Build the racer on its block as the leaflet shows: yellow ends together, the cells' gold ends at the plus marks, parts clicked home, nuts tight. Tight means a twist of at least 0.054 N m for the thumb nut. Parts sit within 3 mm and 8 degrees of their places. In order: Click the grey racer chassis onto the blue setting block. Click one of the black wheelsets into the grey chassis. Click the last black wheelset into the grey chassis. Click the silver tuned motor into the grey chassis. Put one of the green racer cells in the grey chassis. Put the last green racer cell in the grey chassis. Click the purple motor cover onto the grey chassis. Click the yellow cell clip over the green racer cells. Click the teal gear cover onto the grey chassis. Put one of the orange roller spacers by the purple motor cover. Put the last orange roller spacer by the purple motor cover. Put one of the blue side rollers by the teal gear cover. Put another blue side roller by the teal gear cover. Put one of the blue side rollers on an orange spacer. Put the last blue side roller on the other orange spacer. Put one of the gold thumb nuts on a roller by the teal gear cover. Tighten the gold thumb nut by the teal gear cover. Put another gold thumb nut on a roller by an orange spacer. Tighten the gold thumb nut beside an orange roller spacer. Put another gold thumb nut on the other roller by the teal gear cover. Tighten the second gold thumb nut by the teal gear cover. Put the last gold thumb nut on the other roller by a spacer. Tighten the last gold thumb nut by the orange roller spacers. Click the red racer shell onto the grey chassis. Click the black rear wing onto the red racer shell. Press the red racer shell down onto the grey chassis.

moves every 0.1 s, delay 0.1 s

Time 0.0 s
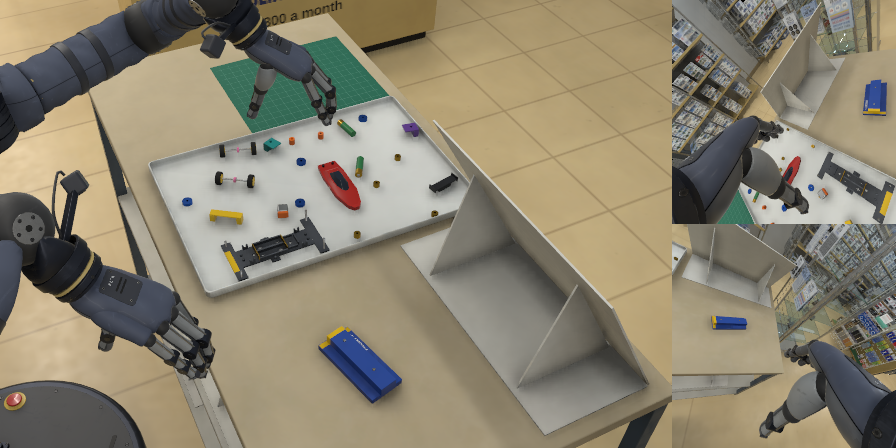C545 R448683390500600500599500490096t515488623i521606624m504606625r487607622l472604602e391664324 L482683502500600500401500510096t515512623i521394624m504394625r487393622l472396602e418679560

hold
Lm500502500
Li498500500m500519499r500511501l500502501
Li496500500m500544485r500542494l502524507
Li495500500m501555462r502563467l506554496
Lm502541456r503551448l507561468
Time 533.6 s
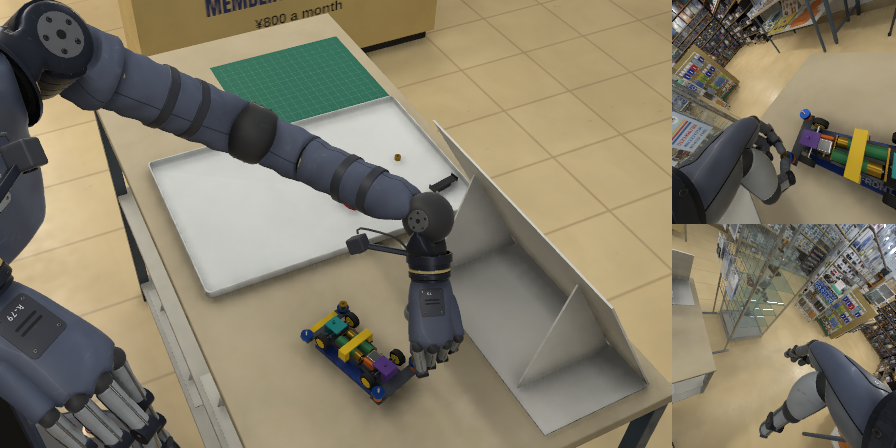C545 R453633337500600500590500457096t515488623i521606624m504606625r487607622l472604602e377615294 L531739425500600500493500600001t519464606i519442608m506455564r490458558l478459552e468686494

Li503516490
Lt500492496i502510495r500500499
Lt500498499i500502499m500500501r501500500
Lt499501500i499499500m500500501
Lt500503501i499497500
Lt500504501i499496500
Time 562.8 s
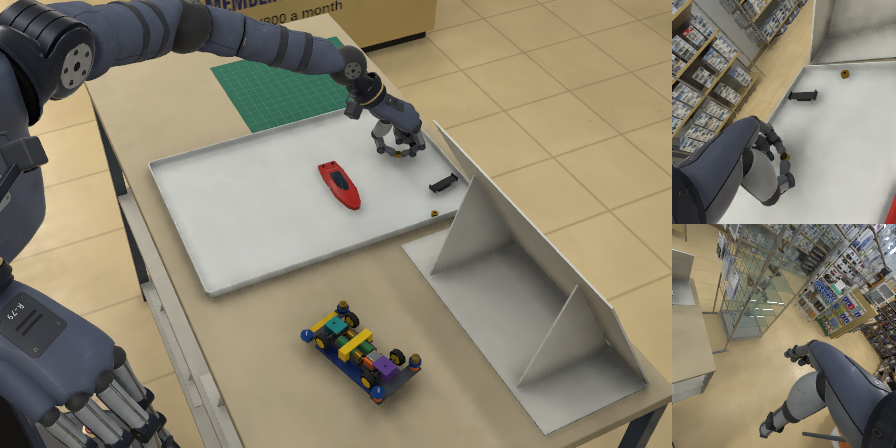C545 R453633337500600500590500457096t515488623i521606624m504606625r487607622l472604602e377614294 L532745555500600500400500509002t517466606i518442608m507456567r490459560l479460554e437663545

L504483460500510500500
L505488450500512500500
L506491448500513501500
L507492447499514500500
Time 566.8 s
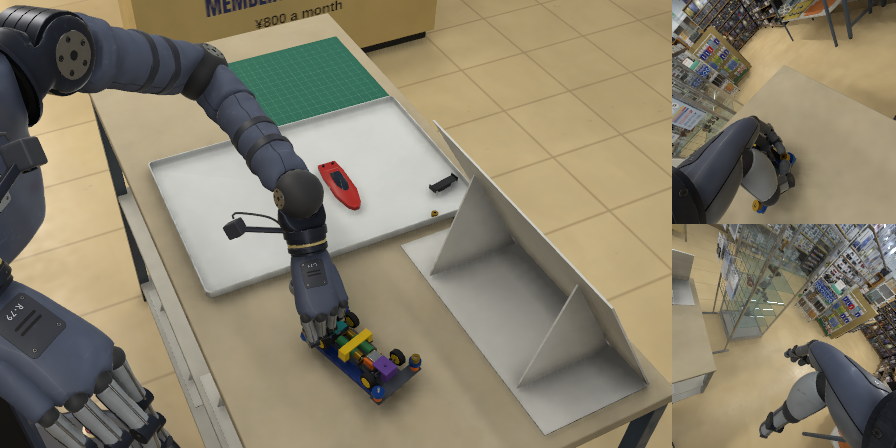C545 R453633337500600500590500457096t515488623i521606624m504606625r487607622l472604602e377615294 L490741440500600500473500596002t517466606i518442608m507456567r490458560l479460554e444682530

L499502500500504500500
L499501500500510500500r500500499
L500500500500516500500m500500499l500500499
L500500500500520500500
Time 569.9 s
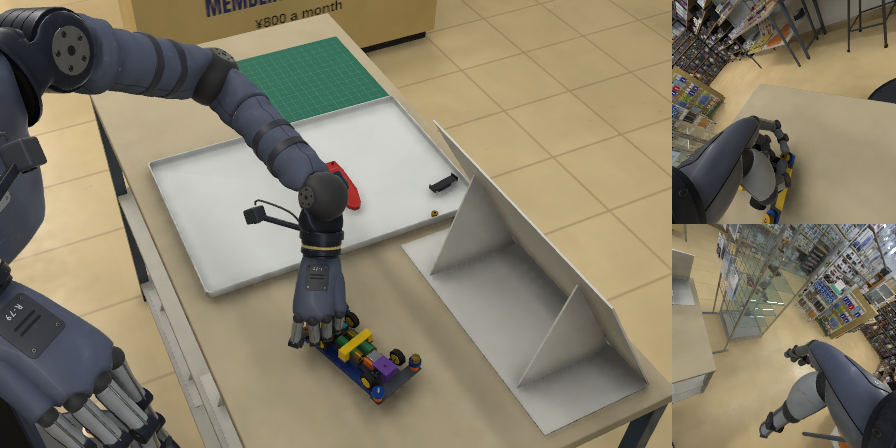C545 R453633337500600500590500457096t515488623i521606624m504606625r487607622l472604602e377615294 L490742439500600500508500600000t512463607i526444608m507456574r490459566l478460559e449682526

Lt496503500i503497500
Lt498503500
Lt503503500i498496500
Lt508503500i493496500
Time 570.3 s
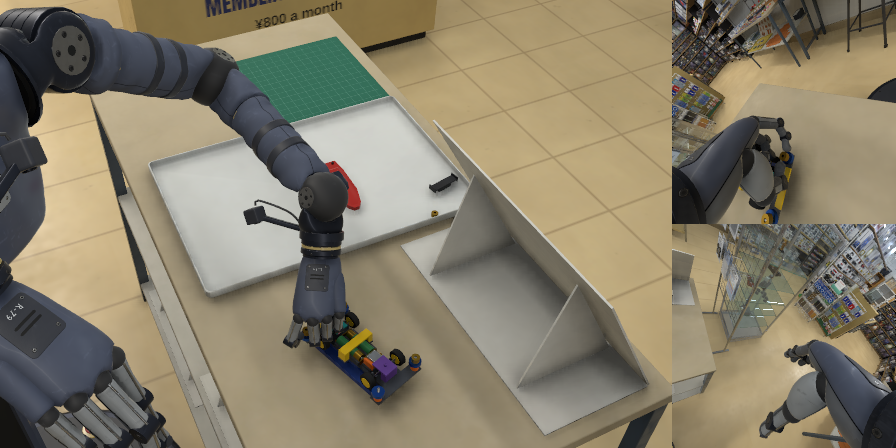C545 R453633337500600500590500457096t515488623i521606624m504606625r487607622l472604602e377615294 L490742439500600500508500600002t508466607i529441608m507456574r490459566l478460559e449682526

Lt511502499i490497499
Li492499499
Lt504497499i497504499
Lt501493498i500508498
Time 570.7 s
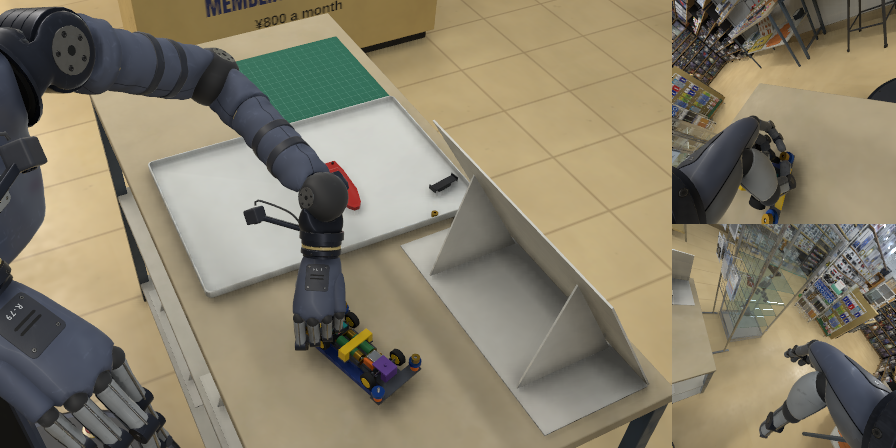C545 R453633337500600500590500457096t515488623i521606624m504606625r487607622l472604602e377615294 L490742439500600500508500600006t519468606i518438607m507456574r490459566l478460559e449682526

Lt500490497i501510497
Lt498492498i501509497
Li502508497
Lt498492497
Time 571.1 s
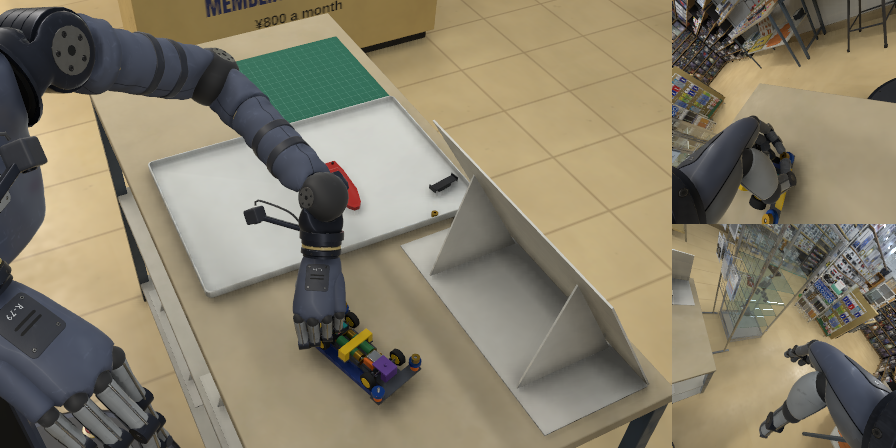C545 R453633337500600500590500457096t515488623i521606624m504606625r487607622l472604602e377615294 L490742439500600500508500600001t518465606i518442608m507456574r490459566l478460559e449682526

Li503508496
Lt498492496
Lt499491496i502509496
Lt499491496
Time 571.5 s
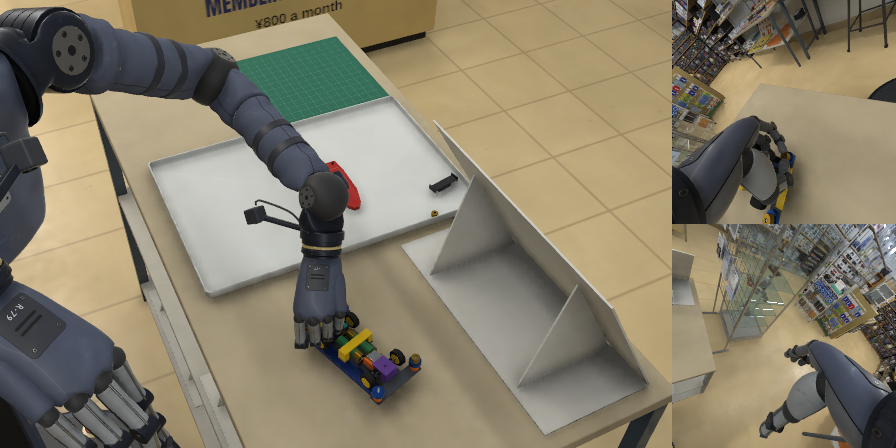C545 R453633337500600500590500457096t515488623i521606624m504606625r487607622l472604602e377615294 L490742439500600500508500600000t515464607i522442608m507456574r490459566l478460559e449682526

Li500509496
Lt501491497
Lt498500500i502501500
Lt496503500i503498500
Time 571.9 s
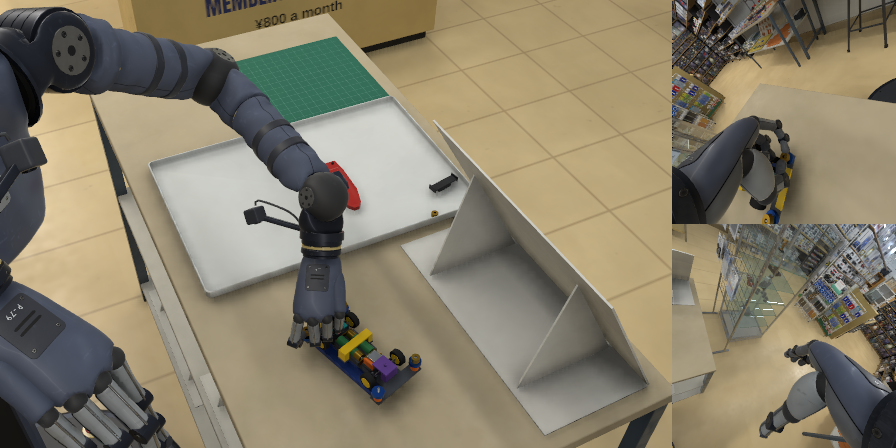C545 R453633337500600500590500457096t515488623i521606624m504606625r487607622l472604602e377615294 L490742439500600500508500600000t511463606i526444608m507456574r490459566l478460559e449682526

Li503497500
Lt501503500i500496500
Lt507503500i495495500
Lt510503500i491496500
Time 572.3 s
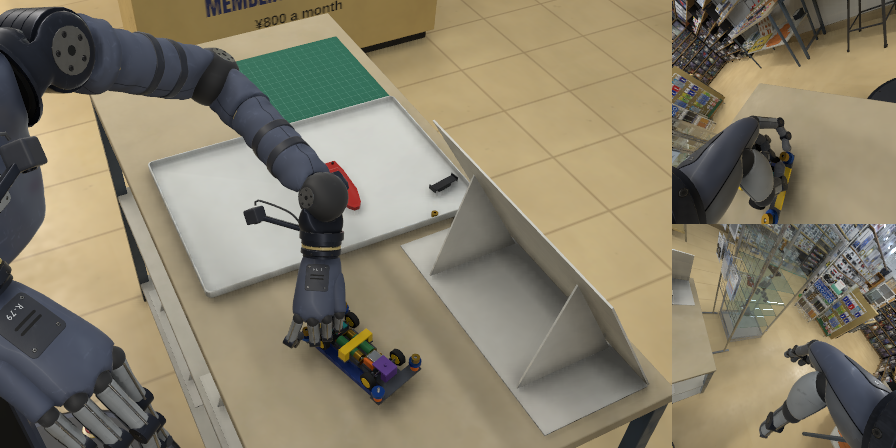C545 R453633337500600500590500457096t515488623i521606624m504606625r487607622l472604602e377615294 L490742439500600500508500600003t509466606i528441608m507456574r490459566l478460559e449682526

Lt509502500i491497500
Lt505499499i495502499
Lt502495498i499507498
Lt500491497i501511497
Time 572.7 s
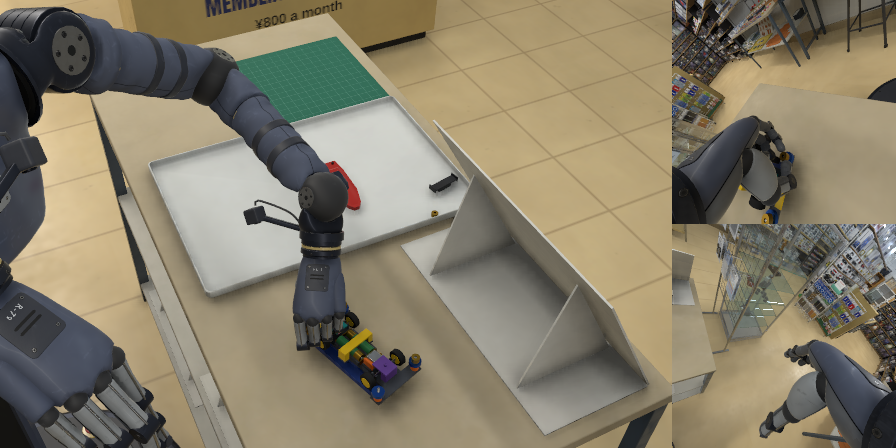C545 R453633337500600500590500457096t515488623i521606624m504606625r487607622l472604602e377615294 L490742439500600500508500600005t519467606i518439608m507456574r490459566l478460559e449682526

Lt499491498i502510497
hold
Lt499492497
Lt498492497
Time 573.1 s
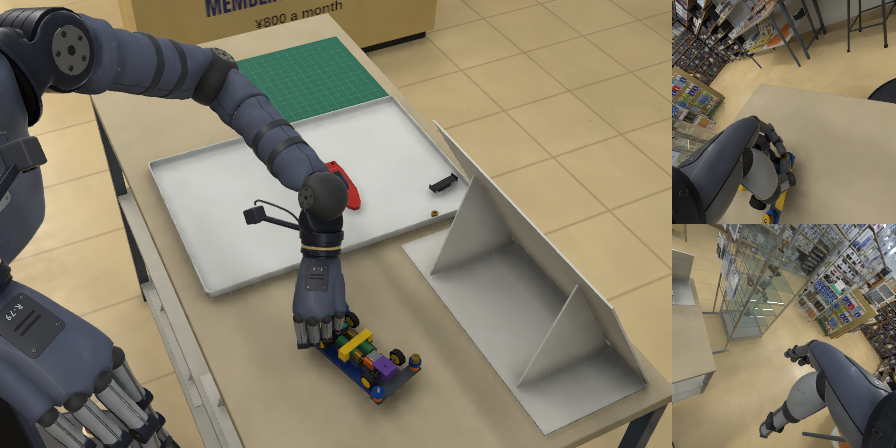C545 R453633337500600500590500457096t515488623i521606624m504606625r487607622l472604602e377615294 L490742439500600500508500600001t518465607i519442608m507456574r490459566l478460559e449682526

Lt498492496i502508496
Lt498491496
Lt498491496i502509496
hold
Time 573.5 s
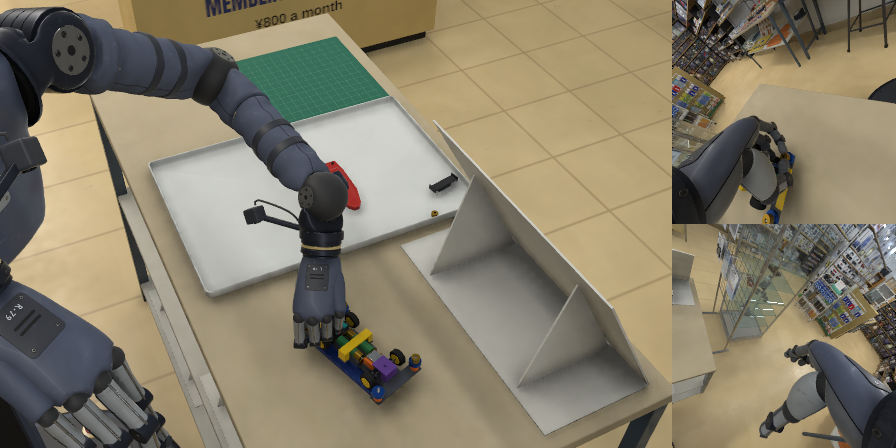C545 R453633337500600500590500457096t515488623i521606624m504606625r487607622l472604602e377615294 L490742439500600500508500600000t515464607i522443608m507456574r490459566l478460559e449682526

Lt499490496
Lt497499499i501502499
Lt496501499i503499499
Lt496502500i503497500
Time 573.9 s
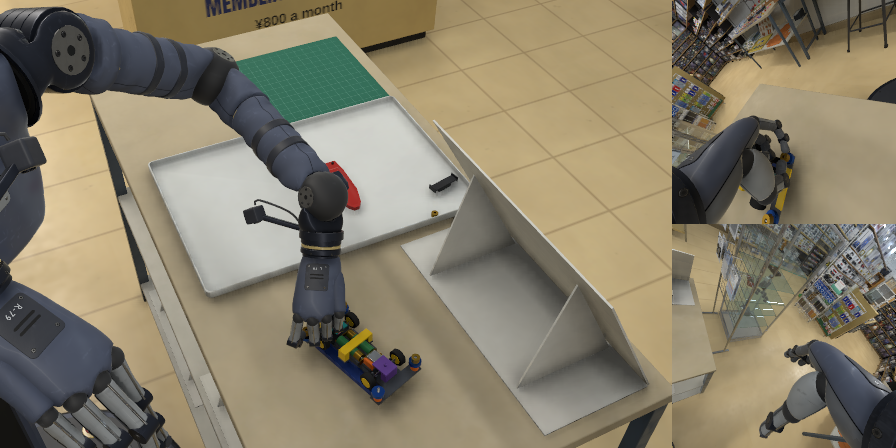C545 R453633337500600500590500457096t515488623i521606624m504606625r487607622l472604602e377615294 L490742439500600500508500600000t511463606i526444608m507456574r490459566l478460559e449682526

Lt499503500
Lt504503500i497496500
Lt509503500i492496500
Lt510502500i490497500
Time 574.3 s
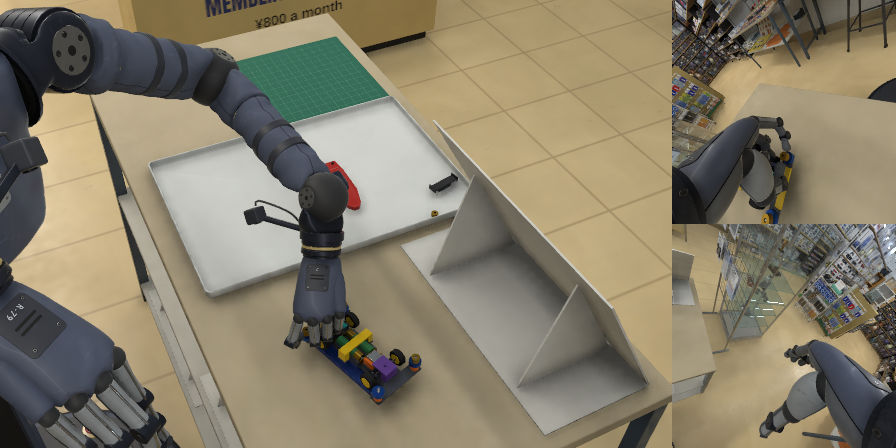C545 R453633337500600500590500457096t515488623i521606624m504606625r487607622l472604602e377615294 L490742439500600500508500600004t511467606i526440608m507456574r490459566l478460559e449682526

Lt507500500i493500500
Lt504497499i498505498
Lt501492498i501510497
Lt501491497i502510497
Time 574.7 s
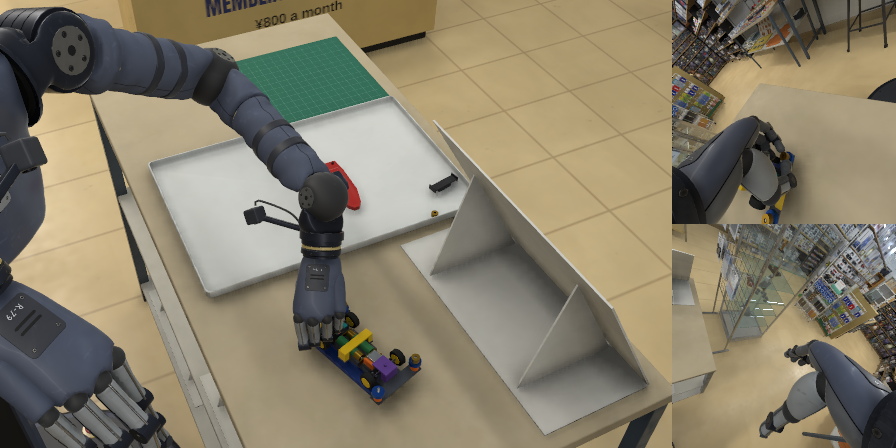C545 R453633337500600500590500457096t515488623i521606624m504606625r487607622l472604602e377615294 L490742439500600500508500600004t519467606i518439608m507456574r490459566l478460559e449682526

Lt498493497
Lt498493497i502508497
Lt498492497
Lt498492497i502508496
